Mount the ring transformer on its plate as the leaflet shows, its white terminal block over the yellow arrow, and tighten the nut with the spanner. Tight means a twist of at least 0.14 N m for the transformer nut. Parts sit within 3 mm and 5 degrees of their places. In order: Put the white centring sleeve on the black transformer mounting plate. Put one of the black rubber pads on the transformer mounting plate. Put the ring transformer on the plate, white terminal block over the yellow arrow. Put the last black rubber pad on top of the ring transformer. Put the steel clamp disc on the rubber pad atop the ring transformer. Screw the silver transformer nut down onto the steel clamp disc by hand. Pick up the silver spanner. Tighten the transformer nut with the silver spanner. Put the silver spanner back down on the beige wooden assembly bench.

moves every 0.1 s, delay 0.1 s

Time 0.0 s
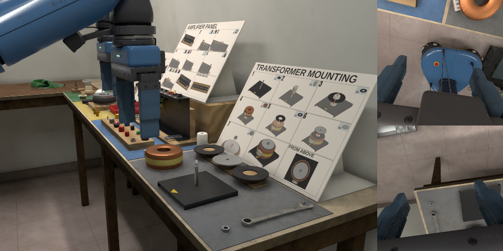C515 R477538385500600500453500588094e412505346 L448538477500600500547500412094e377502447

hold
B502499500
B506498500
B511496501
B517493501
B523491501
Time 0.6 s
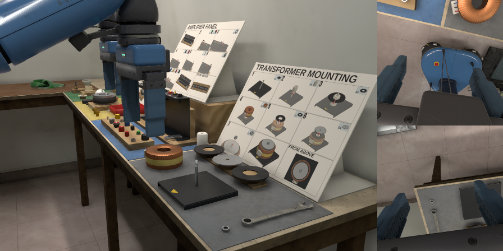C515 R480538385500600500453500588094e415505346 L450538478500600500548500412094e380502447

B527490501
B530489501
B533488501
B534487502
B534487502
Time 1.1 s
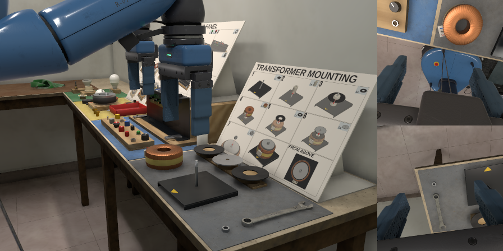C515 R498538388500600500452500588094e431505349 L468538481500600500548500412094e396502449

B534487502
B533487501
B531488501
B527490501
B523492501
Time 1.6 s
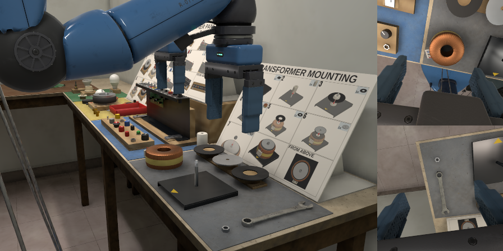C515 R520539392500600500452500588094e454505352 L489539484500600500548500412094e418502453

B518493501
B513495501
B507498501
hold
hold
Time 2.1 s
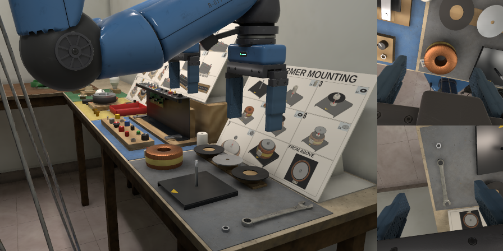C515 R526539393500600500451500587094e461505353 L495539485500600500549500413094e424502454

R499502505500498500500 L500503502501496499482
R501506511500496500500 L504508505502491499500
R504511520500493500500 L509515509504483498500
R507517529500490500500 L513522514506475497500
R508521536500487500500 L515528517507469496500
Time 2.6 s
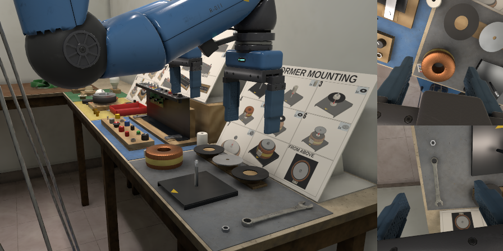C515 R526542400500600500444500583094e463505355 L497544488502600505565502424076e425502454

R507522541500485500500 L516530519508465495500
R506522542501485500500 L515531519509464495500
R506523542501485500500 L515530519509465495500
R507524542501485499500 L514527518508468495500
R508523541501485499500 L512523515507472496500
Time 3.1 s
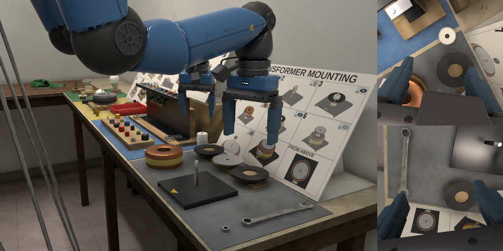C515 R530555423500600500423500564094e472502366 L506561499501598522598503481076e430500455

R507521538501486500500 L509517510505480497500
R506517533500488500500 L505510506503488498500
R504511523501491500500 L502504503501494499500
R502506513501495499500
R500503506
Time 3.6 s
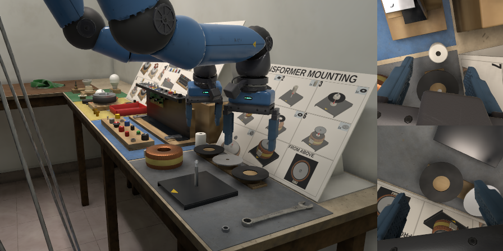C515 R534565440500600500411500546094e481495381 L509567503498596527600500509076e437497458

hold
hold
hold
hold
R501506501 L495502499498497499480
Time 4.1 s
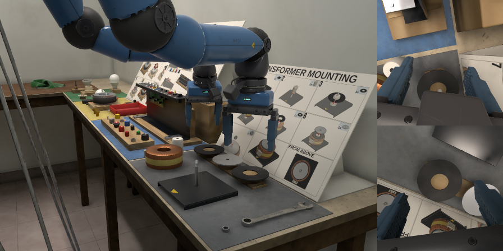C515 R534566441501600500411500545094e481495381 L509567503498596527600500508076e437497458

R502514502 L488504496495492498500
R502523503500499501500 L479508493490486497500
R503529504 L473511491486481496500
R502526503 L474514491485480496500
R501519502 L479515492487483497500
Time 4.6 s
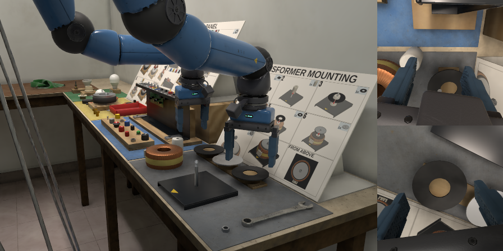C515 R535577442499600500410500545094e485492385 L499571500499599510595498533059e431499458

R501514501 L487517495493490499500
R500511500 L495519498498497500500
R500506500 L499518499
R501503500 L498522499
L498523499
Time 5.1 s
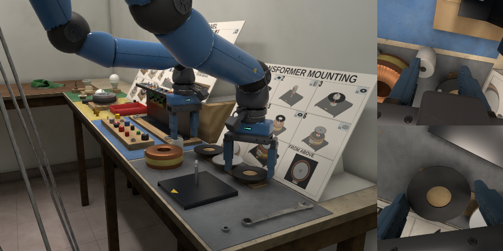C515 R534583442500600501410500545094e488489389 L495576498499600500590501544056e429499460

hold
L498523499
hold
hold
hold
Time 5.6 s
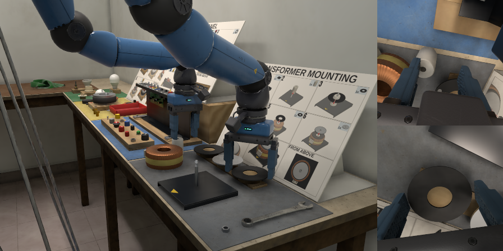C515 R535583442500600501411500545094e488489389 L495577498497600499590503544057e430499460

R503502503
R504502505
R504502505
hold
hold
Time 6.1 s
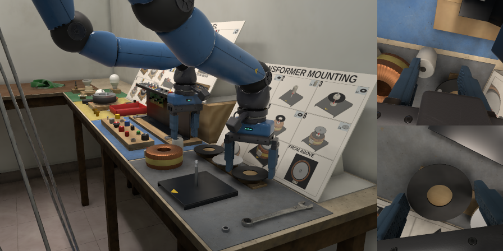C515 R535583443500600501411500545094e489488390 L495577498497600499590503544057e430499460

L498517499
L498511499
L498499498502502497500
L496488497501506497500
L494486497501518497500
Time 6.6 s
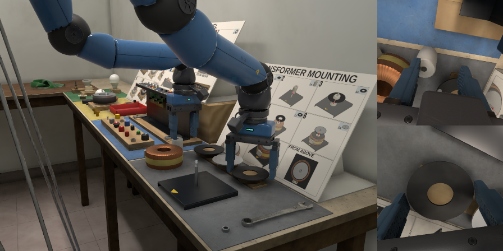C515 R536584443500600500411500545094e489488389 L494576498498600499591502542056e428500459

L492491495501529498500
L491496493501530499500
L492499494501527500500
L495501497500519500500
L498501499500511500500
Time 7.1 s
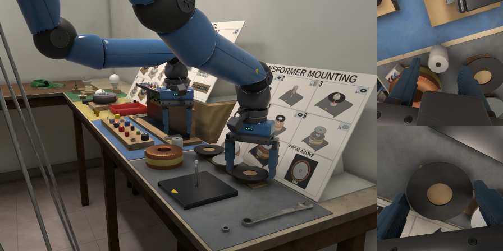C515 R536583443500600500411500545094e489488389 L490572495500600501600500495056e422502455

L499500500500505500500
hold
hold
L499505499
L499511499
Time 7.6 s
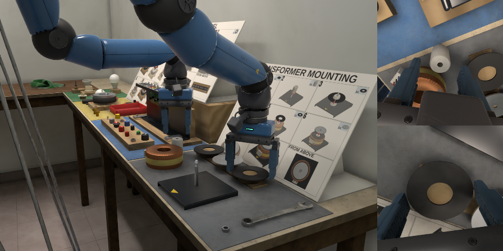C515 R536583443500600500411500545094e489488390 L490572495501600500599500488056e421503455

L500517500
L501519500
L500517500
L499513499
hold
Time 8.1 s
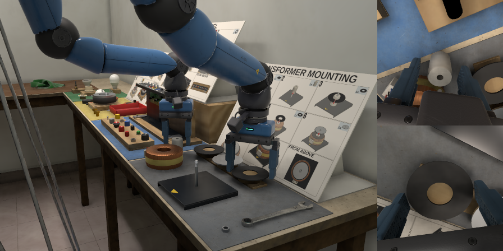C515 R536583443500600500411500545094e489488389 L490581495500600500599500488056e422502455

L500501500500500500500
hold
hold
R500500500500500500493 L500500500500500500472
hold
hold
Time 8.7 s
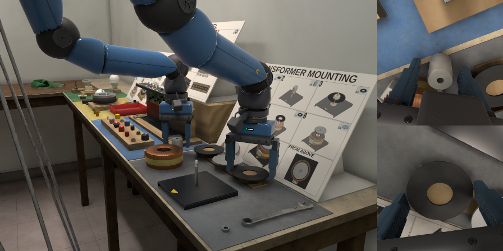C515 R536583443500600500411500545093e489488390 L489582495500600500599500488056e423502456

hold
hold
hold
hold
hold
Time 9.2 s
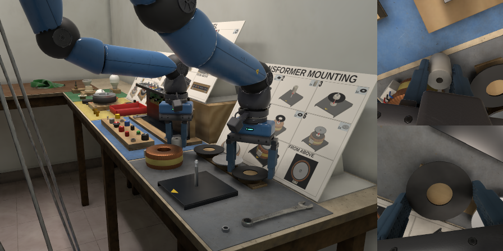C515 R536583443500600500411500545089e489488390 L489582494500600500599500488033e423502456

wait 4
R499499499
R498498498
R498499498
hold
R500500500
hold
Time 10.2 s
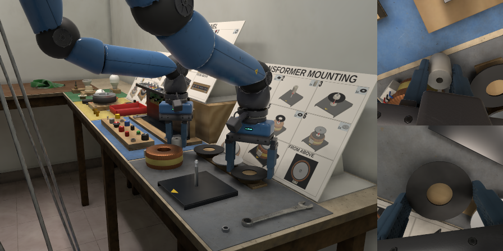C515 R535583443500600500411500545089e488489388 L489582494500600500599500488033e423502456

R500498500 L500498500
R500492500 L500493500
R500483500 L499484500
R500471499 L499471499
R499465492 L500461497
R498468477 L502455493
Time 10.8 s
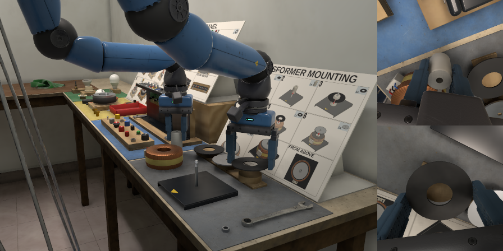C515 R535575443500600500411500545089e485492385 L489575495500600500599500488033e421503455

R497477462 L504458485500505501500
R497489453 L506470475500518501500
R498498449 L509483466499528501500
R498501448 L511493458499532500500
R497501450 L512498454500533500500
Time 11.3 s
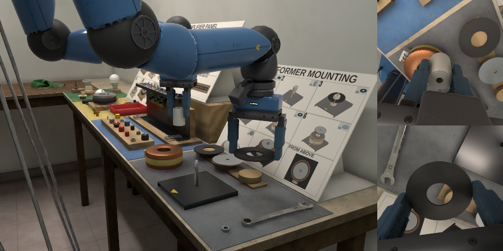C515 R534565422500600501411500545089e475501368 L492556484500600500594500465033e419503451

R497500455 L512500453500533500500
R498500462 L512500452499533500500
R498500474 L512500452499533500500
R499500486 L513499452499533500500
R500500495 L513500452499533500500
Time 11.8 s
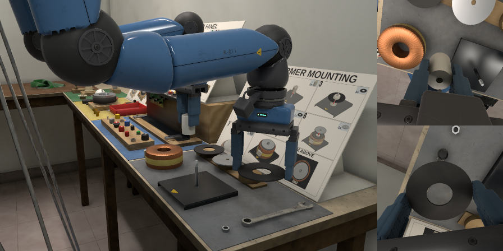C515 R533565400500600501410499545089e466504357 L499556457500600501553501416033e420503446

L512500454499532500500
R500500500 L511500458500529500500
L509499465500524499500
L506499476499516499500
L503499487499509500500
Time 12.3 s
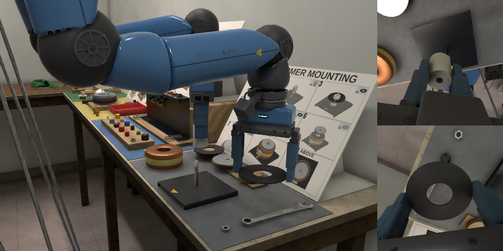C515 R533565399500600500411500545089e465504356 L505556433500600501499501400033e426502441

L502499495
hold
L500500500500500500500
hold
L499500500
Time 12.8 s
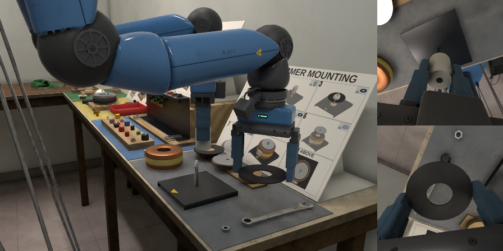C515 R533565399500600500411500545089e465504356 L506556430500600500490500400033e427502440

hold
L499501501
L497505501
L494509501
L492513502
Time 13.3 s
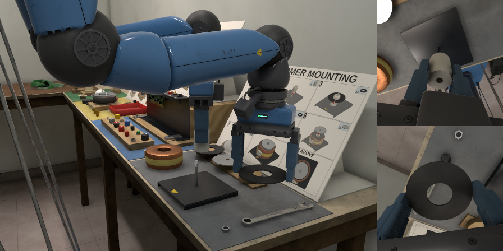C515 R533565399500600500411500545089e465504356 L505558430500600500490500400033e426502440

L492514502
L494511501
L498507500
L500505500
L500504500
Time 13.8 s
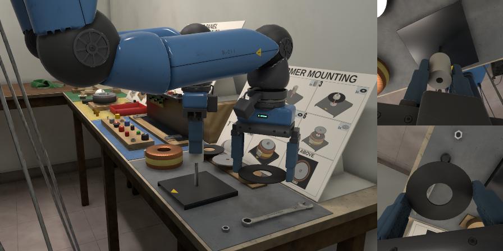C515 R533565399500600500411500545089e465504356 L502564431500600500490500400033e423503441

hold
hold
hold
L500504500
L500510500
L500518500
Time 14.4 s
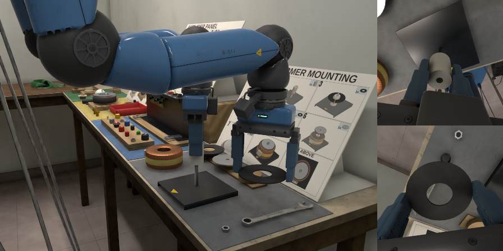C515 R533565399500600500411500545089e465504356 L502565431500600500490500400033e423503441

L500524500
L500524500
L500520500
L500513500
L499507500
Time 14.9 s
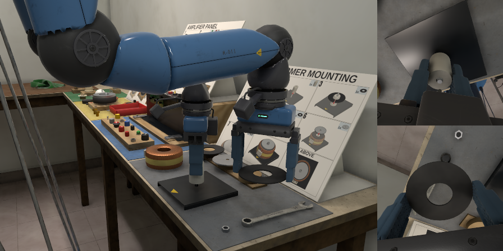C515 R533565399500600500411500545089e465504356 L503578431500600500490500400033e425502441

L499503500
hold
hold
L500500500500500500514
L500500500500500500513
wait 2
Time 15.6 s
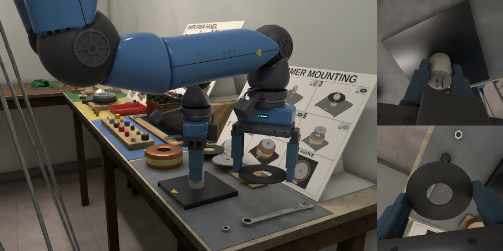C515 R533565399500600500411500545089e465504356 L502579431500600500490500400033e425502441

hold
hold
L500497499
L500491499
R498500502 L499480501
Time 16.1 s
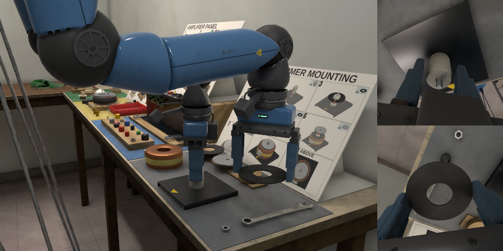C515 R533565399500600500411500545089e465504356 L503578430500600500490500400046e425502441

R494501506 L498467503
R487501513 L493465512
R480501521 L485474527
R474503528 L478486539
R469503533 L474495545
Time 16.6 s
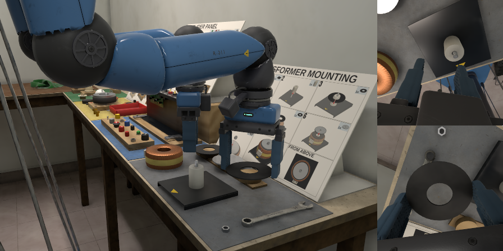C515 R526566406500600500411500545089e464505357 L498563439501600500490500400046e419504442

R467503536 L474499546
R467504536 L474500546
R469504534 L475501544
R472503530 L477501541
R478502524 L482500533
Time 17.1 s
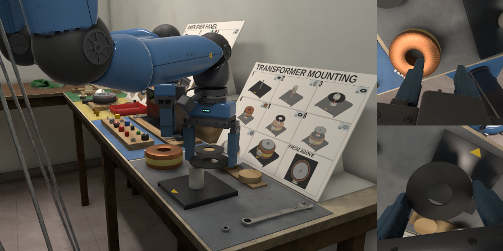C515 R508568425500600500411500545089e462504360 L484563464500600499490499400046e407505445

R486500516 L488500521
R492500508 L494500511
L498500504
L500500501
hold
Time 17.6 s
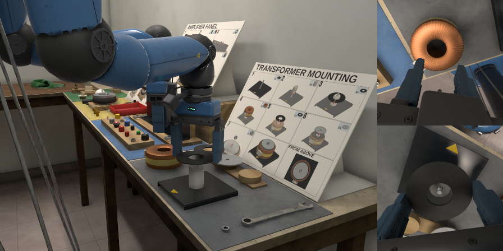C515 R503569431500600500411500545089e462504363 L479563472500600500490500400046e404505444

hold
R500500501
hold
hold
R500504500 L500500500500500500540
R500510501 L500499500500500500540
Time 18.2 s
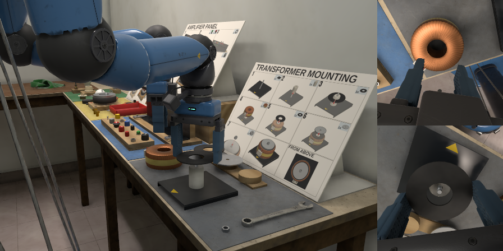C515 R503569431500600500411500545089e462504363 L479563472500600500490500400046e404505445

R500512501 L500499500500500500540
R500512500 L500500500500500500540
R500512500 L500500500500500500531
R500514500
R499519500
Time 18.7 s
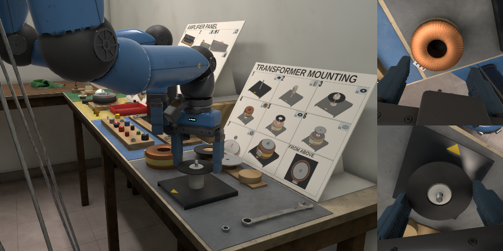C515 R503575432500600500411500545089e463504364 L479563472500600500490500400092e404505445

R499523500500500499500
R500519500
R500511500
R500505500
hold
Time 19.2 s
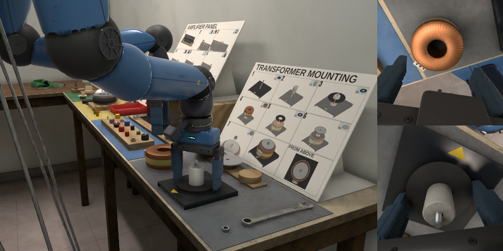C515 R503585432500600500411500545089e464503366 L479563472500600500490500400094e404505445

hold
R500501500500500500505
hold
hold
hold
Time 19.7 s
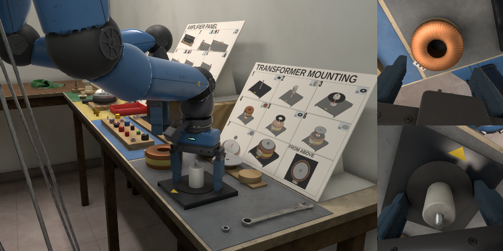C515 R503585432500600500410500545094e464503366 L479563472500600500490500400094e404505445

R500497499 L500501501500502500500
R500490500 L499502503499506499500
R500478501 L497503507498513496500
R499465501 L495506511496522494500
R496461507501494500500 L494508514495529492500
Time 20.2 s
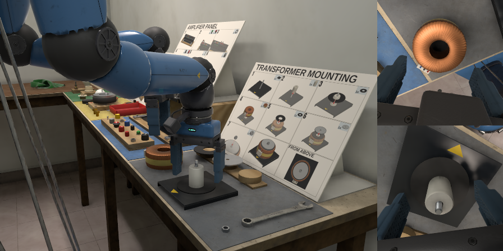C515 R503578432500600500410500545094e463504365 L479564474504600497475498403094e403505444

R492466518504484500500 L493509516495534491500
R488477529507474501500 L493510517495534491500
R485489537508466501500 L494509516496531492500
R482497541509461501500 L495507512497525494500
R481499542511460501500 L497504508498517496500
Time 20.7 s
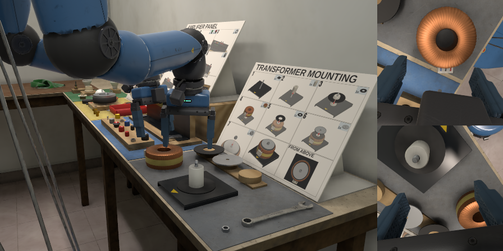C515 R497565446497599511400497501094e463503367 L475569483513597482424498435094e403505445

R482501539511463501500 L498502505499509497500
R483503535509467501500 L499500501
R488507525507476500500
R494511511
R499511502501498500500
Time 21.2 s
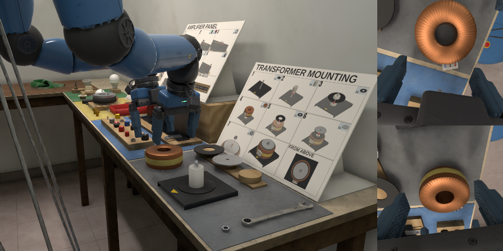C515 R488568464486597521417500445094e466500378 L474570485515597479417500444094e405505446

hold
hold
R500500499
hold
hold
R499505500 L500505499500501500500
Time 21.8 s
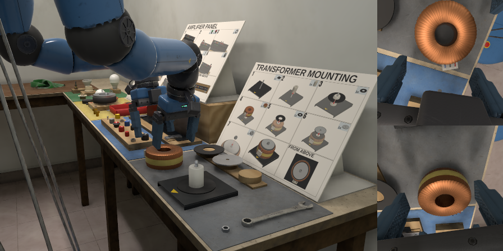C515 R488570464486597522417501444094e466500378 L474570484515597479417500444094e405505446

R498511501 L501511497
R497516502 L502516496
R497518503 L502519495
R497518503 L502519495
R497517503 L502517496
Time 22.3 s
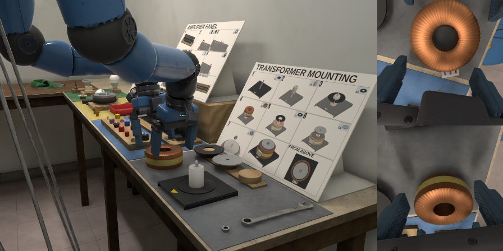C515 R487577465486597522417500445094e467499380 L475577483514597479417500445094e405505447

R498514503 L502514497
R499510502 L501510498
R499506501 L500505499
hold
L500500500
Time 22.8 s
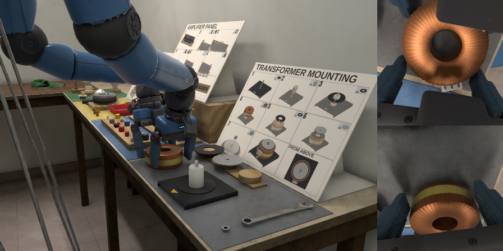C515 R486584466486597522417500445094e468497384 L476584481514597479417500445094e406505447

hold
R500499500500500500485 L500500500500500500485
hold
hold
hold
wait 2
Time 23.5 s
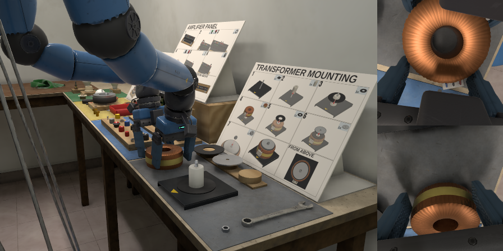C515 R487584465487597521416501445085e467498384 L475584482514597479417500445085e407505447

hold
hold
R497496504 L502496496
R497491504 L502491496
R498482506501496502500 L502482496498497499500
R499472507502492502500 L501474495499492498500
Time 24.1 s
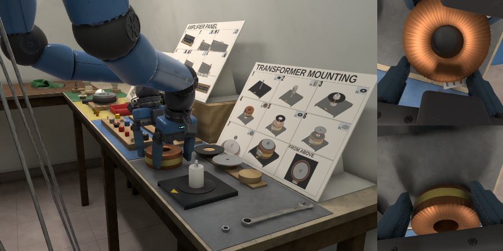C515 R487583465487597519417500444084e467498383 L475582482513597480417499444084e405505447

R500466508502488502500 L500467494499488498500
R500463507502484502500 L500464492499484498500
R503464505502483502500 L502466488499483497500
R504470500502483502500 L505471484499483497500
R507477494502482504500 L509477477500483498500
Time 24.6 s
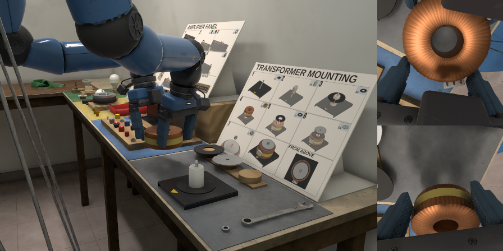C515 R490567465482597515435500424084e469497384 L473567479517597484435499424084e398505441

R510484488502482505500 L513482471500483499500
R512490481502483505500 L517488465500483499500
R514495477502483505500 L519492461500483499500
R513497475501483506500 L520493460501483499500
R513498475501483506500 L521493460501483499500
